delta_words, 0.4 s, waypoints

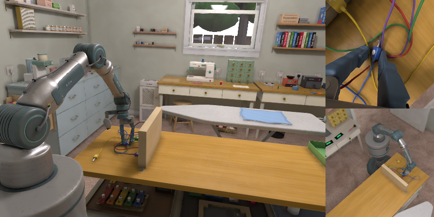R -198 582 1170, 9 95 -29, -95 0 -30, 28. Base. Camera 1382, 1 30 95, 100 -4 0

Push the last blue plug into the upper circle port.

R right 2 down 1 tipaway 0 close 28 B500500500
